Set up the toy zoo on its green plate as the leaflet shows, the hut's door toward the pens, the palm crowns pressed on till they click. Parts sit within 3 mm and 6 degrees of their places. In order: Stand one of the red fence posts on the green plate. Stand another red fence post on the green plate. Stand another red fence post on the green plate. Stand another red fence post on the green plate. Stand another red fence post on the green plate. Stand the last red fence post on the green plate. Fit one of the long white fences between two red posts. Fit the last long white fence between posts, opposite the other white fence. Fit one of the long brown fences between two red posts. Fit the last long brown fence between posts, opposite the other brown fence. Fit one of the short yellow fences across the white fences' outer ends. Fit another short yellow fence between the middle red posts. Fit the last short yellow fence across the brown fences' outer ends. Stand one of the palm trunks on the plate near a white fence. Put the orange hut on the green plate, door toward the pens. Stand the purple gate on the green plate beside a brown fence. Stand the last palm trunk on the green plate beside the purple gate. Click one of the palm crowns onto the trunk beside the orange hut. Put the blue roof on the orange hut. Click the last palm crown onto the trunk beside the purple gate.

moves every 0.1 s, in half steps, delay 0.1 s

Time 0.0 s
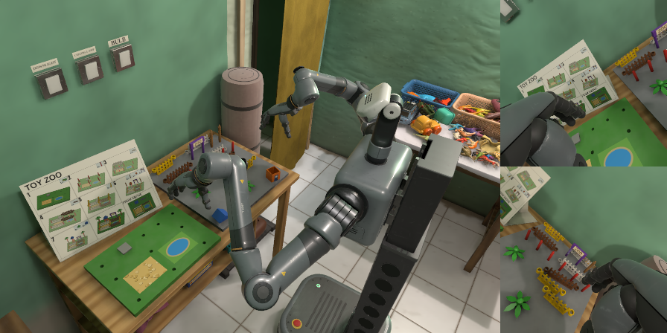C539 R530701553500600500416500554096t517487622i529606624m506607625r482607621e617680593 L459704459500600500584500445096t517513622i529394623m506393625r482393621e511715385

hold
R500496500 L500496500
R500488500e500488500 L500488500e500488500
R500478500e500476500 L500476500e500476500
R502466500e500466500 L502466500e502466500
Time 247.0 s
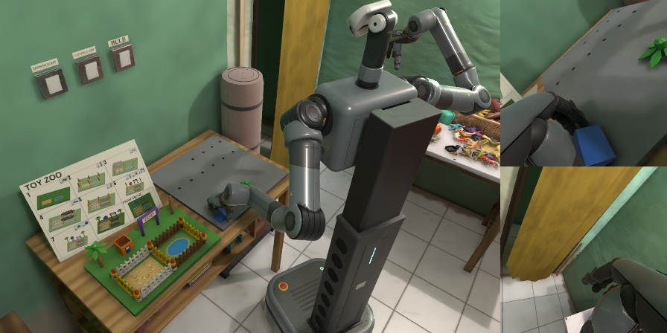C539 R653654619500600500492500600096t517487622i529606623m506607625r482607621e705657543 L478764500500600501567501426061t517492623i527414625m506414625r487460567e539680413

Lt500494500i500505500m500505500
hold
Lt500495500i500505500m500505500
Lt500496500i500505500m500505500
Lt500496500i500505500m500505500
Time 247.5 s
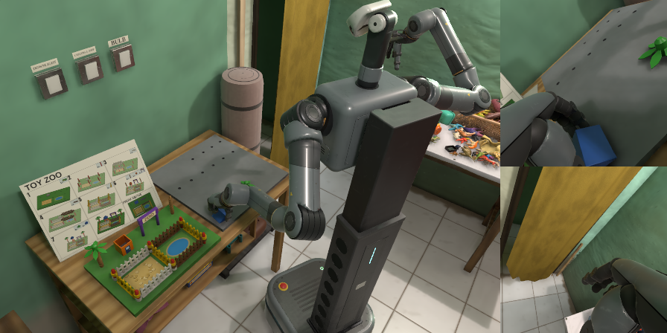C539 R653654619500600500492500600096t517487622i529606623m506607625r482607621e705657543 L478763500500600501567501426050t517487623i527420625m506420625r487460567e539680413

Lt500499500i500501500m500501500
Lt500493500i500502500m500502499r500500498
Lt501486499i500505500m500505499r500500497
Lt501483498i500507499m500507498r500500497
Lt501485498r500500497
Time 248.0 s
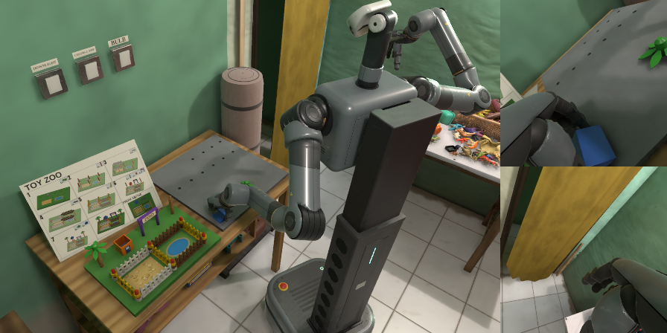C539 R653654619500600500492500600096t517487622i529606623m506607625r482607621e705657543 L478763500500600501567501426047t517485624i526421625m506421625r487460564e539680413

Lt501484498i499509499m500509498r500500497
Lr500500497
Lr500500497
Lr500500497
hold
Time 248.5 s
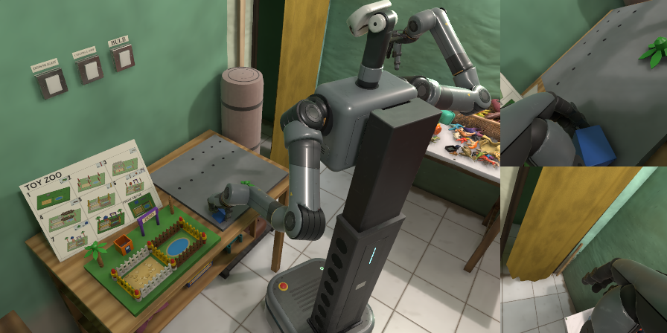C539 R653654619500600500492500600096t517487622i529606623m506607625r482607621e705657543 L478763500500600501567501426047t517485624i526422625m506421624r487460560e539680413

L500492500r500499498
L500480500
L500458500
L500434500r500499499
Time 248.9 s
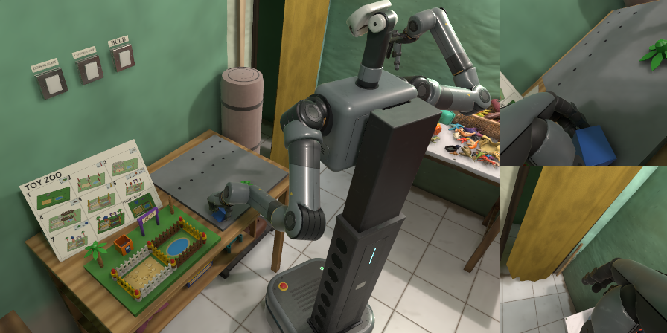C539 R653654619500600500492500600096t517487622i529606623m506607625r482607621e705657543 L478760500500600501567501426047t517485624i526422625m506421624r487459558e539677412

L498416498
L490406496
L469418487500498500500
L441444473500496500500
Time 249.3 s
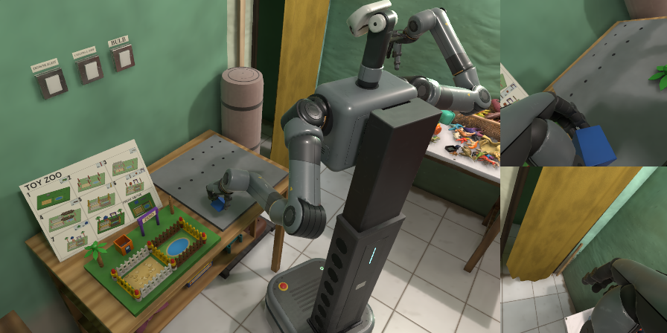C539 R653654619500600500492500600096t517487622i529606623m506607625r482607621e705657543 L476742499500600501567501426047t517485624i526422625m506421624r487458557e535666406

L420472460498496500500
L408490456498496500500e452470496
L404498454500494500500e470500505
L406498454500494500500e485526511
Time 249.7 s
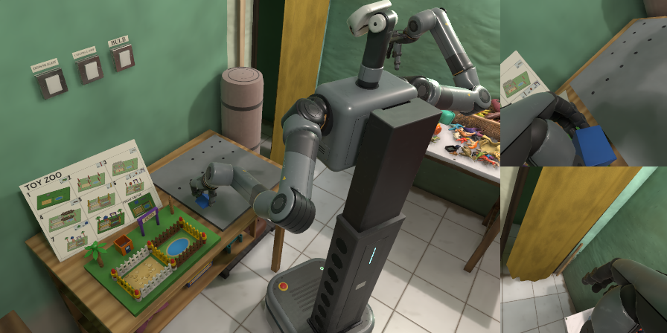C539 R653654619500600500492500600096t517487622i529606623m506607625r482607621e705657543 L459737491500600500570500428047t517485624i526422625m506421624r487458557e525660405

L408498454500494500500e487538515
L410500454498494500500e485546521
L410500454498494500500e475536521
L408500454
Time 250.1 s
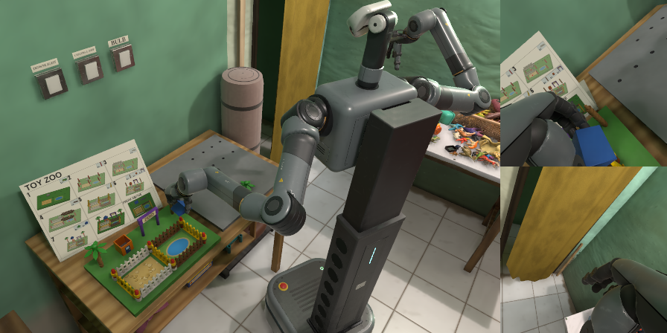C539 R653654619500600500492500600096t517487622i529606623m506607625r482607621e705657543 L439737481501600500573499431047t517485624i526422625m506421624r487458557e521668409

L408500454500494502500
L408498454500494502500
L408498454498494500500
L408498454498494500500
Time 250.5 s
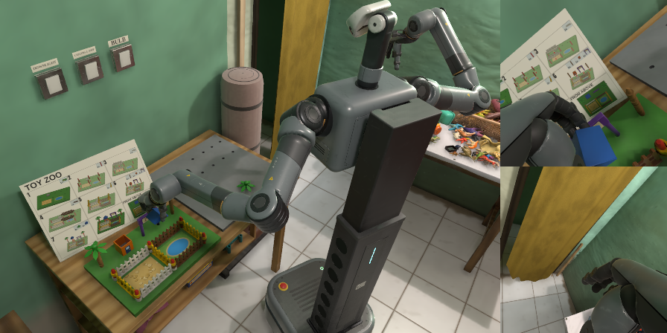C539 R653654619500600500492500600096t517487622i529606623m506607625r482607621e705657543 L418737471501600500575499434047t517485624i526422625m506421624r487458557e509666413

L408502456498494502500
L410506456498494502500
L426524463t502483497r500499499
L447548472500498502500
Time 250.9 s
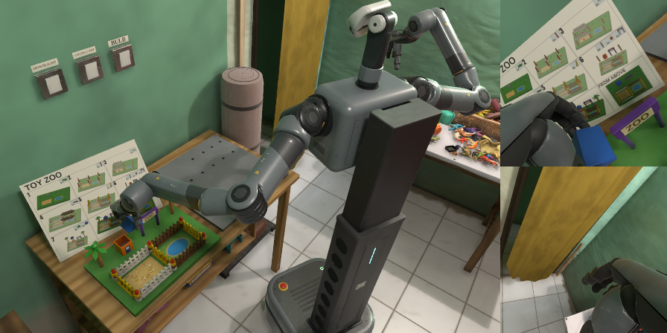C539 R653654619500600500492500600096t517487622i529606623m506607625r482607621e705657543 L398738461501600499578499437047t517485624i526422625m506421624r487458557e496668422

L471554485500498502500
L490542494
L500524498
L502510500
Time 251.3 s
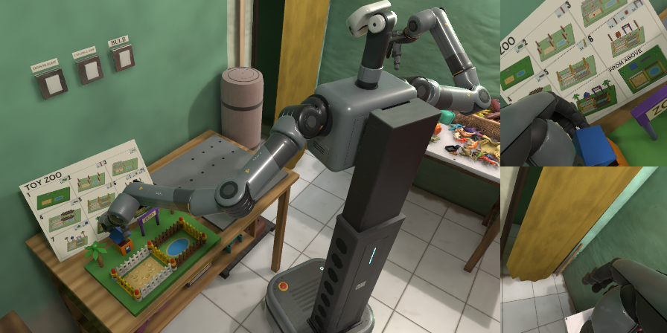C539 R653654619500600500492500600096t517487622i529606623m506607625r482607621e705657543 L393749458501600499578499438047t517485624i526422625m506421624r486457556e493673428

hold
hold
L500502500
L502508500
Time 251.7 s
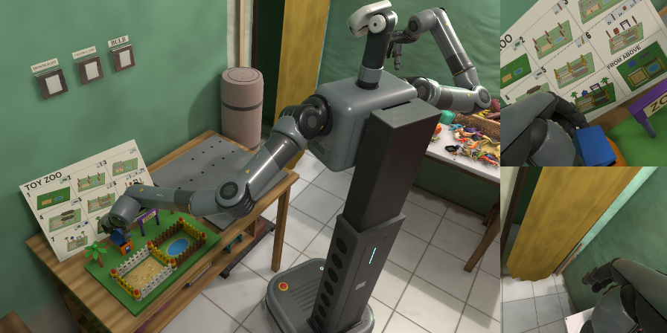C539 R653654619500600500492500600096t517487622i529606623m506607625r482607621e705657543 L393749459500600499578499438047t517485624i526422625m506421624r486457556e493673428

L502514500
L502518500
L500518502
L500516500
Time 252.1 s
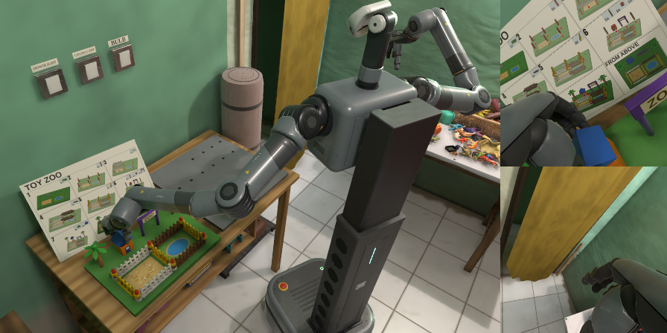C539 R653654619500600500492500600096t517487622i529606623m506607625r482607621e705657543 L393752459500600499578499438047t517485624i526422625m506421624r486457556e493675430

L500512500
L500508500
hold
hold
